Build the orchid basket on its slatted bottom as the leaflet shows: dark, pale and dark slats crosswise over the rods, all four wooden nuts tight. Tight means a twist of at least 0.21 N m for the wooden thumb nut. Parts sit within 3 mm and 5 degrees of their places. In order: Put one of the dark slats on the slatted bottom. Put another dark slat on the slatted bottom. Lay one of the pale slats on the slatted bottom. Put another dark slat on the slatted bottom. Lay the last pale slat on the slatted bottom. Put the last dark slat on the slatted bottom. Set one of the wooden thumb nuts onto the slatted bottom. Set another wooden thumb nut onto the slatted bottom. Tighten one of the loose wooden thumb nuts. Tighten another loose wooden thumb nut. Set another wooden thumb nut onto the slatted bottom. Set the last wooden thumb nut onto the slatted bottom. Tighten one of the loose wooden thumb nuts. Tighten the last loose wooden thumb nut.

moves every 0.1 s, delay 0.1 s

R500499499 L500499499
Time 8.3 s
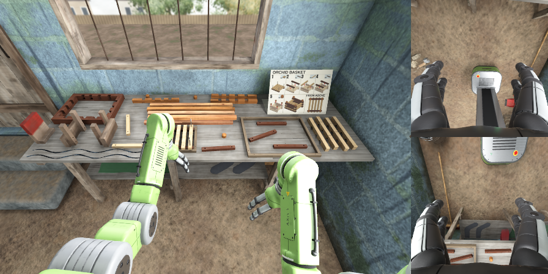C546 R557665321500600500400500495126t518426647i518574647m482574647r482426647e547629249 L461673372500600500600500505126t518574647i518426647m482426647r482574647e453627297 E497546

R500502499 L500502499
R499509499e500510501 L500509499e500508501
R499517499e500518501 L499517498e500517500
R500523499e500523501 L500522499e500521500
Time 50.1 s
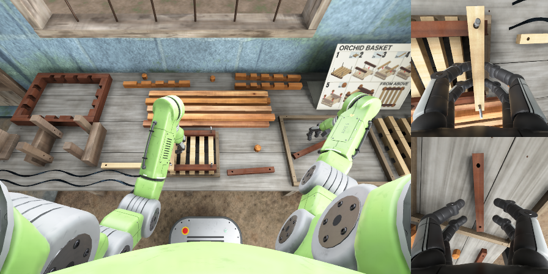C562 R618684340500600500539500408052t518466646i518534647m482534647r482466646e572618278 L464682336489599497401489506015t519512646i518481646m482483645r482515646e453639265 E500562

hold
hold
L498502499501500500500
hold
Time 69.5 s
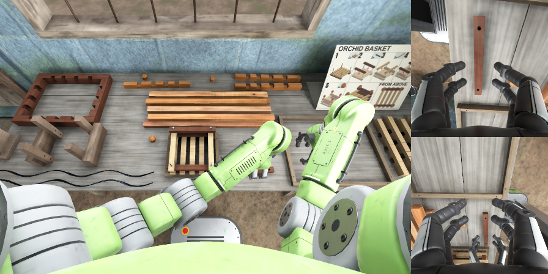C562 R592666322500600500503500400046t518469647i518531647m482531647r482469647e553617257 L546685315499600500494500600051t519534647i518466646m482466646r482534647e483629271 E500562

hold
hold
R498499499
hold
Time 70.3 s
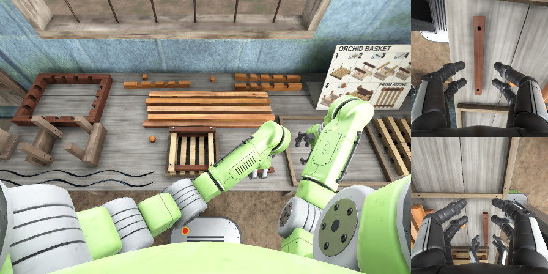C562 R592666322500600500504500400046t518469647i518531647m482531647r482469647e553617257 L546685315500600500494500600051t519534647i518466646m482466646r482534647e483629271 E500562

L499516498
L499521498t500495500i500505500r500495500
L498522498t500495500i500505500m500504500r500495500
L499518498t500495500i500505500m500504500r500495500
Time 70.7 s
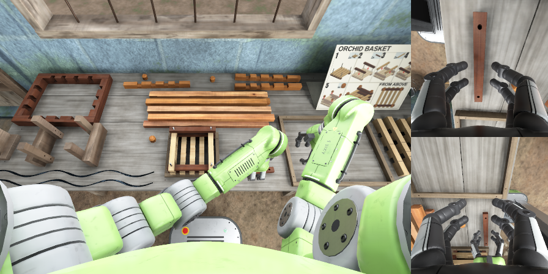C562 R592666322500600500503500400046t518469647i518531647m482531647r482469647e553617257 L546692315500600500494500600041t519528647i518471646m482471646r482529647e483630271 E500562

L499513499t500495500i500505500m500504500r500495500
L499507499t500495500i500505500m500504500r500495500
Lt500495500i500505500m500504500r500495500
Lt500495500i500505500m500504500r500495500
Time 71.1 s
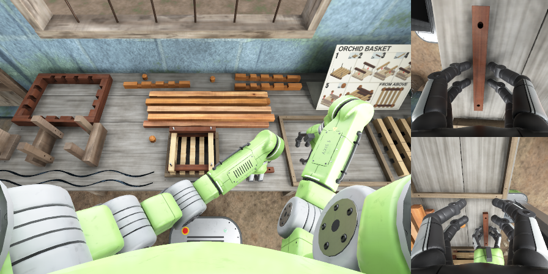C562 R592666322500600500503500400046t518469647i518531647m482531647r482469647e553617257 L546697315500600500494500600028t519522647i518477646m482476646r482523647e483631271 E500562

Lt500495500i500505500m500504500r500495500
L499499499500499500500t500495500i500505500m500504500r500495500
Lt500498500i500505500m500504500r500495500
Lt500501500i500500499m500504501r500494500
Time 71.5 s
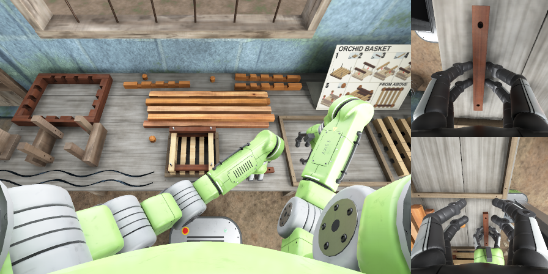C562 R592666322500600500503500400046t518469647i518531647m482531647r482469647e553617257 L546697315500600500493500600019t519517647i518482647m482481646r482517647e483631271 E500562

Lt500498499i500503499m500501500r500498499
Lt500487495i500517493m500514494r500484493
Lt500478490i500531486m500528486r500471484
Lt500473486i500538478m500537479r500463478
Lm500536480
Lm500535480
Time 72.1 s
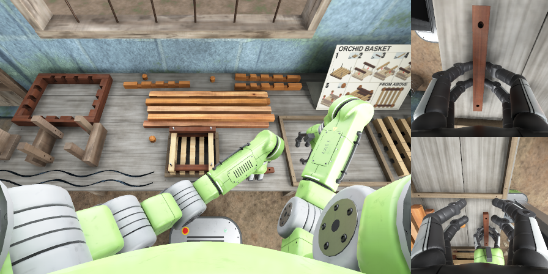C562 R592666322500600500503500400046t518469647i518531647m482531647r482469647e553617257 L546697315500600500493500600015t519515646i518483646m482483646r482514646e483631271 E500562

Lr500465479
hold
hold
hold
L498499499
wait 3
L498483499
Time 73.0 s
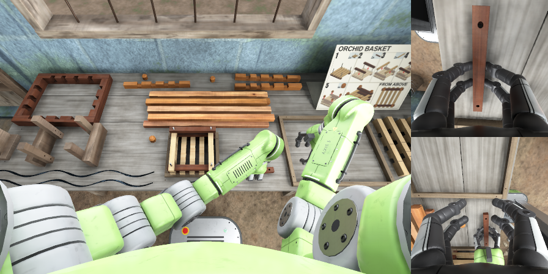C562 R592666322500600500503500400046t518469647i518531647m482531647r482469647e553617257 L546697315500600500493500600015t519515646i518483646m482483646r482514646e483631271 E500562

R498500500500499500500 L495465499
R489504504500496500500 L487452499500501500500
R477509508500492500500 L476446498
R464514513500488499500 L464447497500501501500
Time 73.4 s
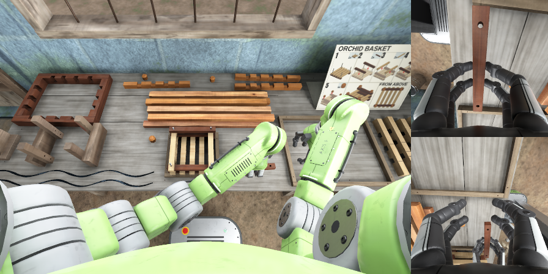C562 R588668324500600500508500400046t518469647i518531647m482531647r482469647e552618257 L542681314500600500494500600015t519514646i518483646m482483646r482514646e480631270 E500562

R456519517500485499500 L454455496
R452521520501484500500 L446465495499502501500
R452521520501484501500 L441474495
R455520518501485501500 L438488495499502502500
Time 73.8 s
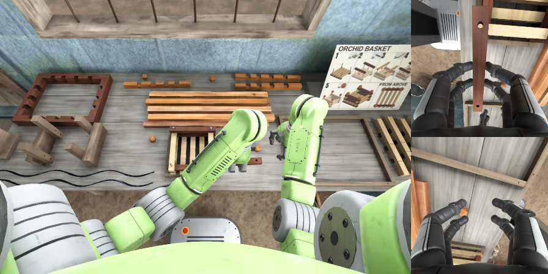C562 R570676332501600499530499405046t518469647i518531647m482531647r482469647e550621258 L522663313501600501496499600015t519514646i518483646m482483646r482514646e469628265 E500562

R460518515501486501500 L436501495500502503500
R470513511501489501500 L439512495500502502500
R480508507501493501500 L445517495499502502500
R490504503501497500500 L458516495
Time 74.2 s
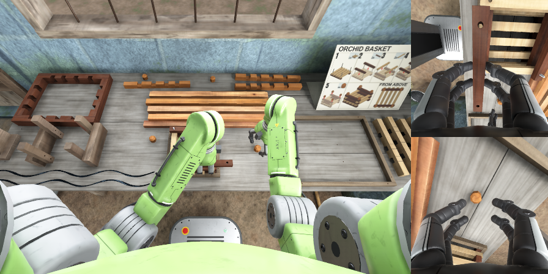C562 R555683338500600499547499412046t518469647i518531647m482531647r482469647e549624262 L495665311500600500499500600015t519514646i518483646m482483646r482514646e454628254 E500562

L472511497500501502500
L485506498
hold
Li500538477m500535481r500465480
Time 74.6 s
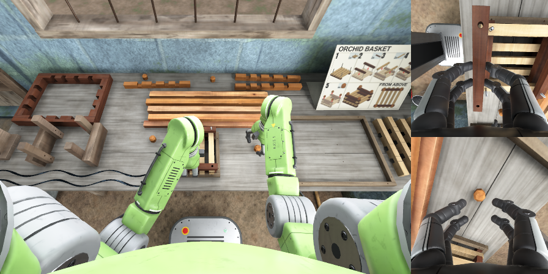C562 R553684339500600500549500413046t518469647i518531647m482531647r482469647e548625262 L485669310498600500500500600015t519514646i518483646m482483646r482514646e449630247 E500562

hold
hold
hold
L499500506498500498500
Re500501500 L499500512497499497500e506494511
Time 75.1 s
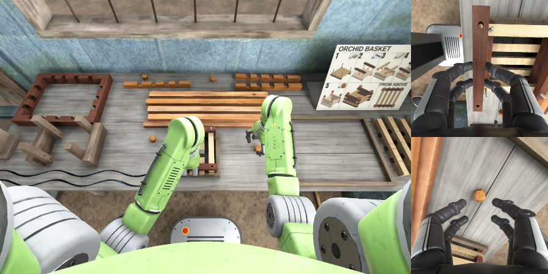C562 R553684339500600500549500413046t518469647i518531647m482531647r482469647e548625262 L485669310498600500500500600015t519515646i518483646m482483646r482514646e449630247 E500562

Re500502500 L500500513496499497500e506492512
Re500502500 L500500511497499497500e505494511
Re500502500 L499502506498500498500e502498506
L500503501500500499500e500501501
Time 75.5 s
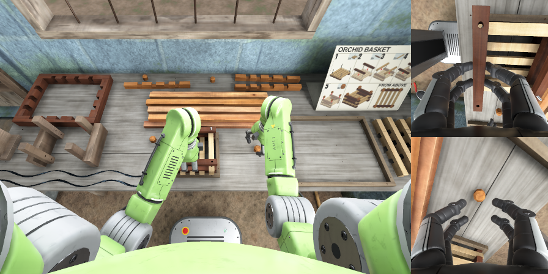C562 R553685339500600500549500413046t518469647i518531647m482531647r482469647e548626262 L485671316502600494499506600015t519515646i518483646m482483646r482514646e451628252 E500562

Re500496502 L500505499e500502499
L500507498
L499508499
L499508500
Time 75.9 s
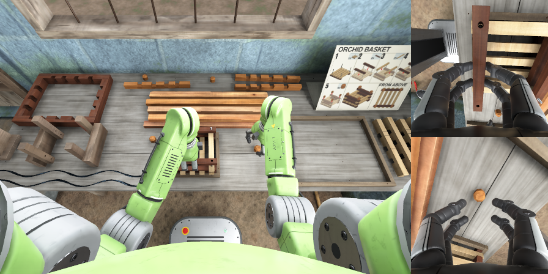C562 R554685339500600500549500413046t518469647i518531647m482531647r482469647e548626262 L485673316503600494499506600015t519515646i518483646m482483646r482514646e451628252 E500562

L499507500
L499507500
L499507500
L499508500501500500500t500474486r500466481
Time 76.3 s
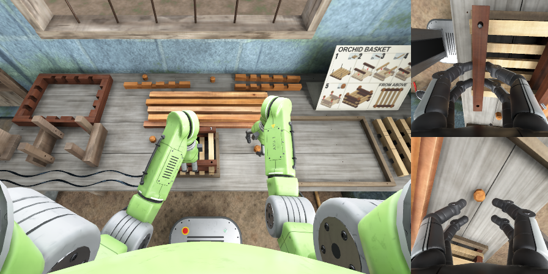C562 R553685339500600500549500413046t518469647i518531647m482531647r482469647e548626262 L485676316503600494499506600015t519514646i518483646m482483646r482514646e451630252 E500562

L500507499503500503500
L501506498506500505500
L501503498
L500501498502500501500
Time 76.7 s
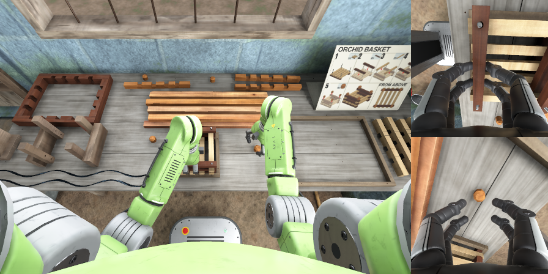C562 R553685339500600500549500413046t518469647i518531647m482531647r482469647e548626262 L485680316499600498499502600015t519514646i518483646m482483646r482514646e450632250 E500562

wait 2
L500499499
hold
Rt500495500i500505500m500505500r500495500 Lt500486494i500521491m500519493r500482493
Rt500491500i500509500m500509500r500491500 L500499499t500499500i500501500m500501500r500499500
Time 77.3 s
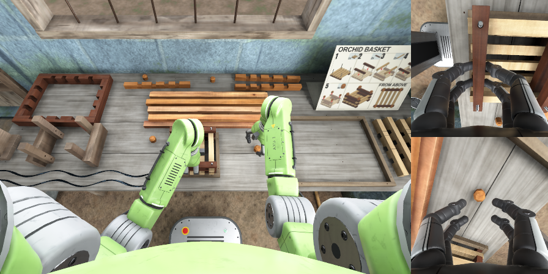C562 R553685339500600500549500413046t518469647i518531647m482531647r482469647e548626262 L485680316498600500499500600015t519514646i518483646m482483646r482514646e450632249 E500562

L500498499t500501500i500499500m500499500r500501500
Lt500501500i500499500m500499500
L500498499t500502499i500499499m500499499r500501499
Lt500502499i500498499m500498499r500502499
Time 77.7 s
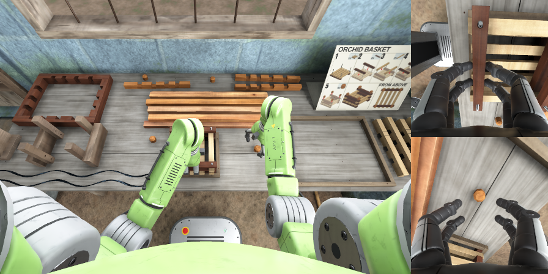C562 R553685339500600500549500413063t518461647i518539647m482539647r482461647e548626262 L485679316498600500499500600020t519517647i518481647m482480646r482517647e450632249 E500562

L496493500500498500500t500509500i500492500m500491500r500510500
L490484501500494500500t500514501i500487501m500486501r500515501
L478479505500486500500t500517501i500483501m500483501r500518501
L460480511500474500500t500514500i500487500m500487500r500515500
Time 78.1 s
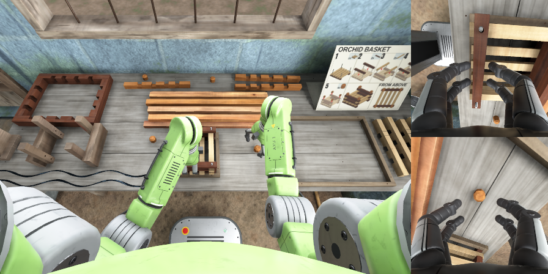C562 R553685339500600500549500413063t518460647i518540647m482539647r482460647e548626262 L482675317499600500492500600042t519529647i518471647m482470647r482528647e450630249 E500562

L447483516500465500500i500492500m500493500
L443489518500462500500
Re500501500 L446497524500461501500e499496516
L452506532500460501500e498500527
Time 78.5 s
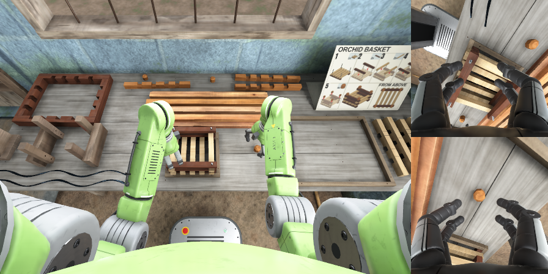C562 R554685339500600500549500413063t518460647i518540647m482539647r482460647e548626262 L460669325500600500444500583063t519540646i518461647m482461647r482540647e449628253 E500562

Re500497501 L461514541501460501500e497506537
L470521546501463501500
L476524547501465501500
L479524545501468500500
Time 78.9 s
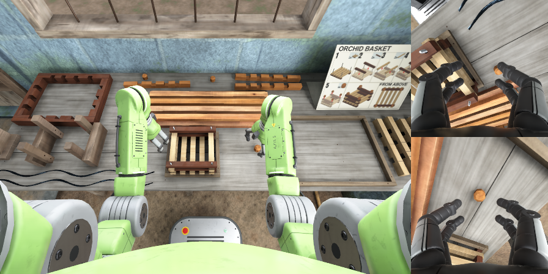C562 R554684339500600500549500413063t518460647i518540647m482539647r482460647e548624262 L445674340500600499411501545063t519540646i518461647m482460647r482540647e448629266 E500562

L483520538502473500500
L489514527502481501500
L494508515502489501500
hold
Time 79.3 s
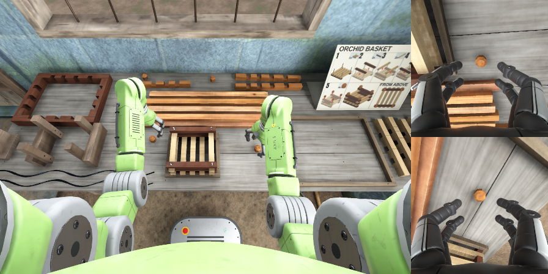C562 R554684339500600500549500413063t518460647i518540647m482539647r482460647e549624261 L438683356500600498400500506063t519540646i518461647m482460647r482540647e446630280 E500562

L500500500501499500500
hold
hold
R500500500
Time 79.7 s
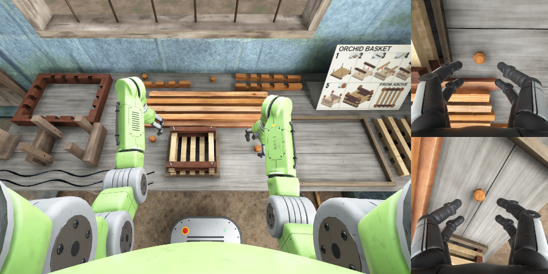C562 R554684339500600500549500413063t518460647i518540647m482539647r482460647e548624262 L438684358500600499400500502063t519540646i518461647m482460647r482540647e445630282 E500562

hold
hold
L501499499
hold
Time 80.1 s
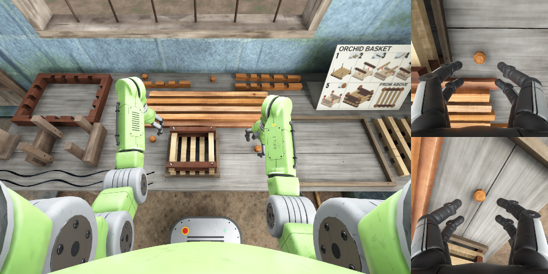C562 R554684339500600500549500413063t518460647i518540647m482539647r482460647e549624262 L438684358500600500400500502063t519540646i518461647m482460647r482540647e445630282 E500562

hold
L500500499
R500501499t500503500i500497500m500497500r500503500 L500501499t500497500i500503500m500503500r500497500
R500507499t500509500i500492500m500492500r500508500 L500507499t500492500i500508500m500508500r500492500
R500515499500499500500t500512500i500488500m500488500r500512500 L499515499500499500500t500488500i500512500m500512500r500488500
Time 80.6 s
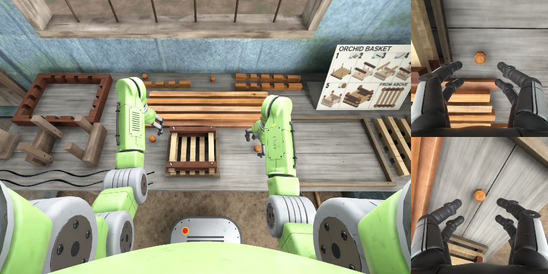C562 R554684339500600500549500413062t518461647i518539647m482539647r482461647e548624262 L438684358500600500400500502062t519539646i518461647m482461647r482539647e445630282 E500562

R500521499t500512500i500488500m500488500r500512500 L500521499t500488500i500512500m500512500r500488500
R500523499t500512500i500488500m500488500r500512500 L500522499t500488500i500513500m500512500r500488500
R500518499t500512500i500487500m500487500r500512500 L500519498501500500500t500488500i500513500m500513500r500488500
R500513499t500505500i500491500m500491500 L500513499t500490500i500511500m500511500r500488500
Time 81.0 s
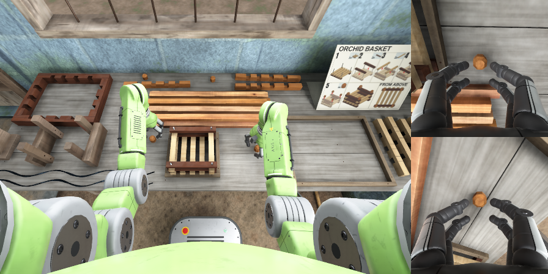C562 R554693339500600499549499413034t518476647i518526647m482525647r482474647e549627262 L438693358500600499400500502034t519524647i518475647m482475647r482526647e445632282 E500562

R500506499t500507497i500488496m500489496r500511496 L500506499t500493498i500511496m500510497r500490497
Rt500517492i500474488m500478489r500522489 Lt500484493i500526488m500521490r500479490
Rt500526487i500464480m500469482r500531482 Lt500477488i500535480m500528483r500473484
Rm500477486r500523486 Lt500478489i500532483m500520488r500480489
